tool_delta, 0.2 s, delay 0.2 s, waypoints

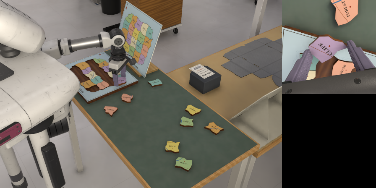R -105 905 1251, 1 100 1, -41 1 -91, 67. Base. Camera 973, 0 62 78, 100 1 0

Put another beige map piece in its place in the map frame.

R436528499500500566490 B500500500
